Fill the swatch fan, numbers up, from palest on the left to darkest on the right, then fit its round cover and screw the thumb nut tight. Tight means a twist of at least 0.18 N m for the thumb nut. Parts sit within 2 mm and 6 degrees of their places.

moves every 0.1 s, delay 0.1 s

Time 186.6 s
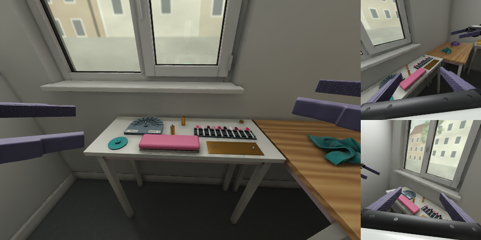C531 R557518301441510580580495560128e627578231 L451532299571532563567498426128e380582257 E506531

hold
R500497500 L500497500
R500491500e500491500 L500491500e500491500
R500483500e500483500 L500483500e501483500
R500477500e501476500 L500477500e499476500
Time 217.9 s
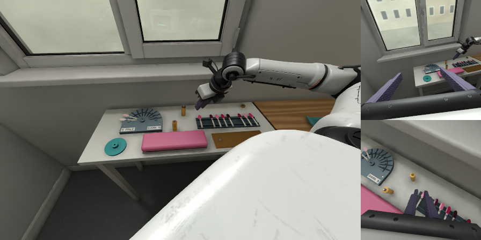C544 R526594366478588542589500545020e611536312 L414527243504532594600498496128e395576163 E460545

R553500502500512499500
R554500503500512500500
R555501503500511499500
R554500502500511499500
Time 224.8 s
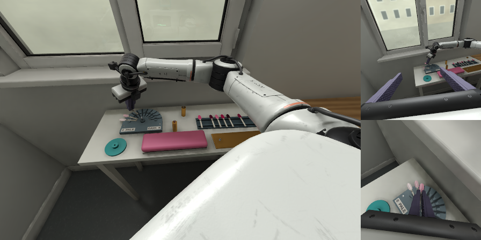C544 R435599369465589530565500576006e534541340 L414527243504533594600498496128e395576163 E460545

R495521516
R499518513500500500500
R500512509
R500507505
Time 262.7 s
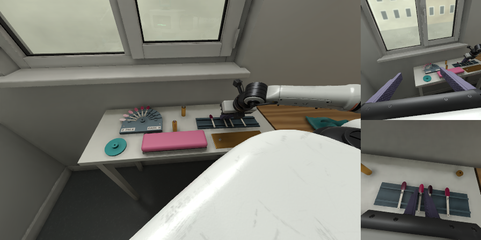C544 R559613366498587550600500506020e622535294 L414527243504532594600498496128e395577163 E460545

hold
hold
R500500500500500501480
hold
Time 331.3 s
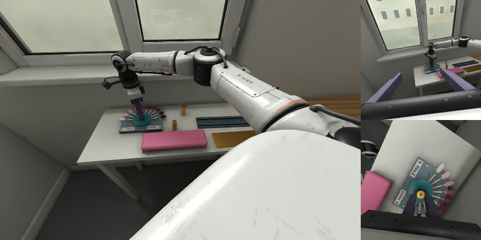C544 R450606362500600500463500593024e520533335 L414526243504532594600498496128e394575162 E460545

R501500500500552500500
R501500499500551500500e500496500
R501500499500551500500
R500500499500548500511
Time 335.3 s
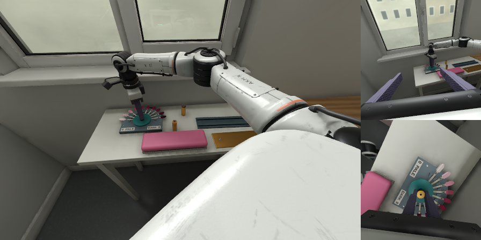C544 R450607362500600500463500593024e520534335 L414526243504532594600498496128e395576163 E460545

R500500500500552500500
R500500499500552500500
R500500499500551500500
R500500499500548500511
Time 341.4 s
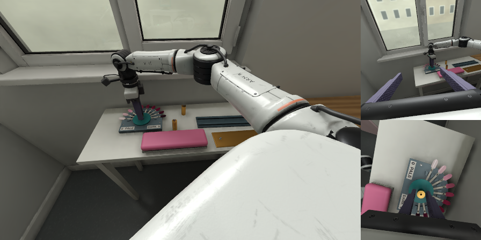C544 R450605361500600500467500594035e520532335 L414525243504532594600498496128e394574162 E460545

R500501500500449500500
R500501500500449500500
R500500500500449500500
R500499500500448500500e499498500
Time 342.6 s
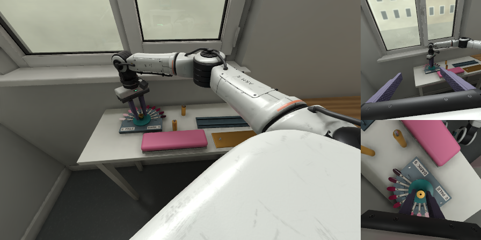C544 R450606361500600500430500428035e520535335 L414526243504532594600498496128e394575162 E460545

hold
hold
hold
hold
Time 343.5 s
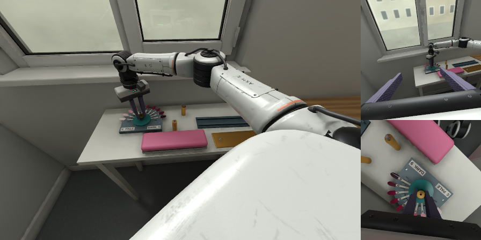C544 R450606362500600500416500446024e520535335 L414526243504533594600498496128e394575162 E460545

R500500500500551500500
R500500500500551500500
R500500499500552500500
R500500499500552500500e500496500
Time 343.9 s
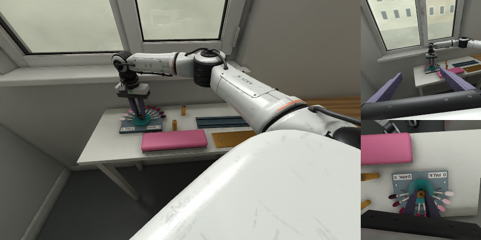C544 R450606362500600500402500521024e520535335 L414526243504532594600498496128e394575162 E460545

R500500500500551500500
R500500500500551500500
R500500500500552500500
R500500499500552500500
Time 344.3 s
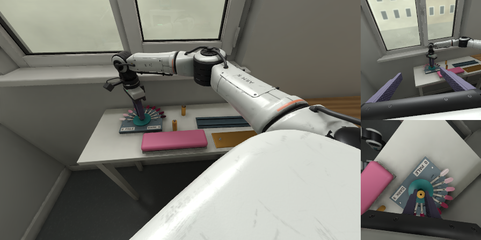C544 R450607362500600500446500584024e520534335 L414526243504532594600498496128e394575162 E460545

R500500499500552500500
R500500499500551500500
R500500499500551500500
R500500499500552500500
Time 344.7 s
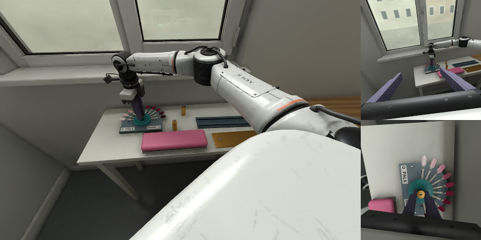C544 R450607362500600500521500598024e520533335 L414526243504533594600498496128e394575162 E460545

R500500499500548500511e499494499
R500500499500530500500
hold
hold
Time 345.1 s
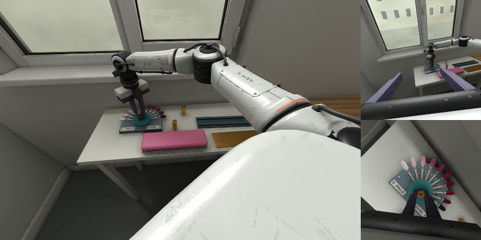C544 R450606362500600500570500571024e520531335 L414526243504532594600498496128e394575162 E460545

hold
hold
R500500501
hold
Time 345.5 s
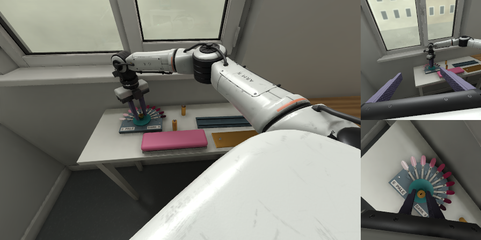C544 R450606361500600500570500572035e520531335 L414526243504532594600498496128e394575162 E460545

hold
hold
R500500500500478500500
R500500500500457500500
R500500500500450500500
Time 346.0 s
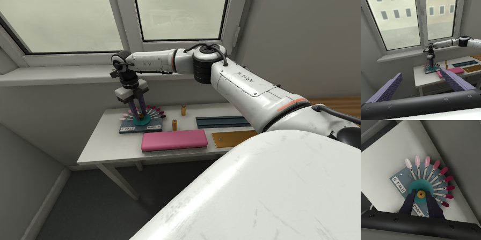C544 R450606361500600500552500586035e520532335 L414526243504532594600498496128e394575162 E460545

R500500500500449500500
R500500500500448500500
R500500500500448500500
R500500500500449500500
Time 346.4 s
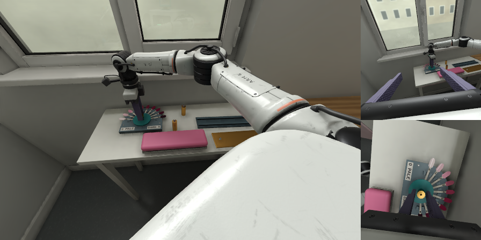C544 R450606361500600500476500597035e520533335 L414526243504532594600498496128e394575162 E460545

R500500500500449500500
R501500500500448500500
R500500500500448500500
R500500500500449500500
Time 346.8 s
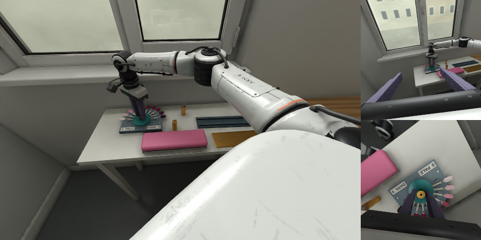C544 R450606361499600500415500552035e521534335 L414526243504532594600498496128e394575162 E460545

R500500500500449500500
R500500500500448500500
R500500500500448500500
R500500500501449500500
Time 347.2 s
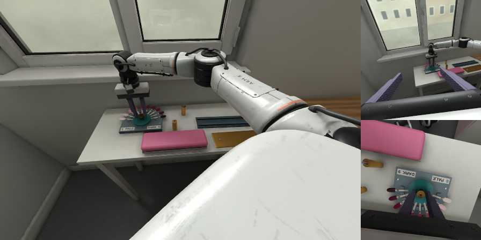C544 R450606361499600500403499476035e521534335 L414526243504532594600498496128e394575162 E460545

R500500500501452500500
R500500500500470499500
hold
R500500500500499500500
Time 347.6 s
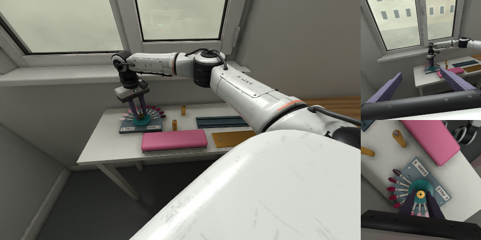C544 R450606361500600500430500428035e520535335 L414526243504532594600498496128e394575162 E460545

R500500500500500500465
hold
hold
hold
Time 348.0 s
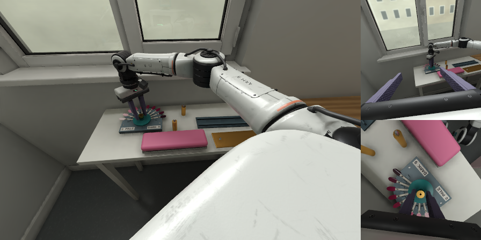C544 R450606361500600500430500428030e520535335 L414526243504532594600498496128e394575162 E460545

hold
hold
R500500500500504501500
R500500500500522501500
R500500500500541500500
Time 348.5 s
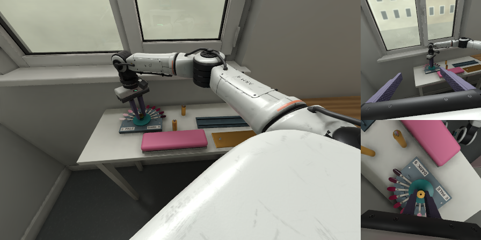C544 R450606362500600500429500430024e520535335 L414526243504532594600498496128e394575162 E460545

R499500500500550500500e499495499
R500500500500551500500
R500500500500551500500
R500500500500552500500
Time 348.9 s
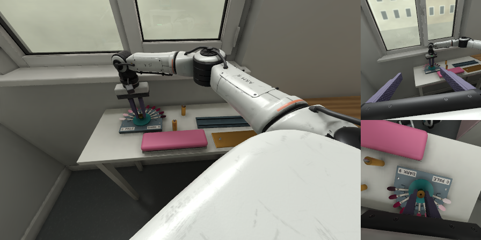C544 R450606362500600500400500492024e520534335 L414526243504532594600498496128e394575162 E460545

R500500500500552500500
R500500500500551500500
R500500500500551500500
R500500500500552500500
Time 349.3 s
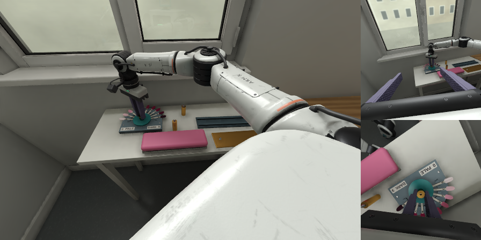C544 R450606362500600500424500564024e520533335 L414526243504532594600498496128e394575162 E460545

R500500500500552500500
R500500500500552500500
R500500499500551500500
R500500499500551500500
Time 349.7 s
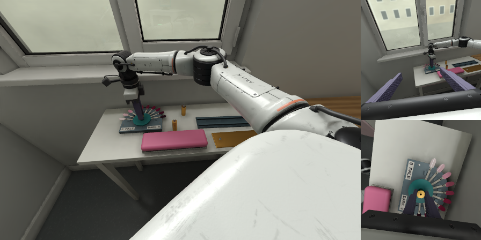C544 R450606362500600500492500600024e520533335 L414526243504532594600498496128e394575162 E460545

R500500499500552500500
R500500499500548500511
R500500499500530500500
hold
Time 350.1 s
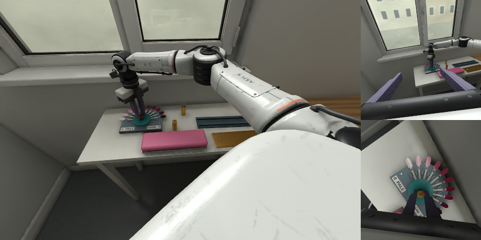C544 R450606362500600500563500578024e520533335 L414526243504533594600498496128e394575162 E460545

hold
hold
hold
R500500501500496500500
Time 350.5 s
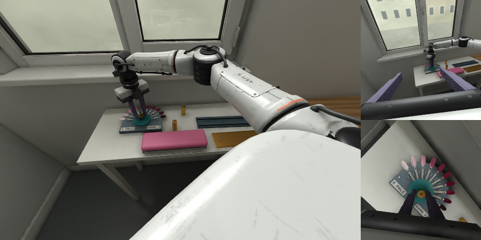C544 R450606361500600500570500572035e520533335 L414526243504532594600498496128e394575162 E460545

R500500501500478500500e499496499
R500501500500459500500
R500500500500450500500
R500500500500449500500
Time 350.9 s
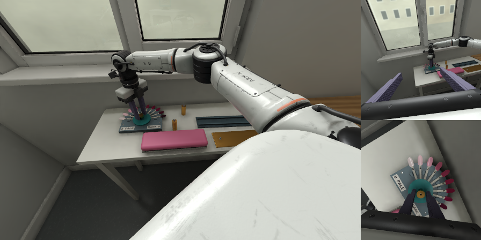C544 R450606362500600500543500590035e520531335 L414525243504532594600498496128e394574162 E460545

R500500500500449500500
R500500500500448500500
R500500500500448500500
R500500500500449500500
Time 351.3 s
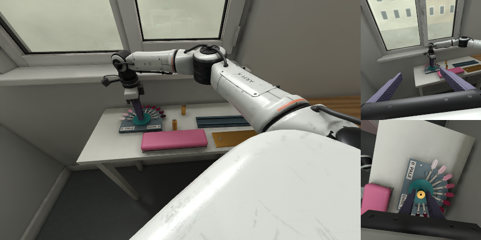C544 R450606362500600500467500594035e520532335 L414525243504532594600498496128e394574162 E460545

R500500500500449500500
R500500500500449500500
R500500500500449500500
R500500500500448500500
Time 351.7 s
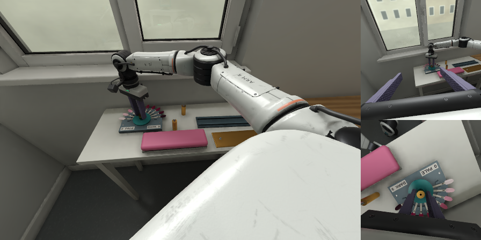C544 R450606361500600500410500544035e520533335 L414525243504532594600498496128e394574162 E460545

R500500500500448500500
R501500500500449500500
R501500500500449500500
R500500500500452500500
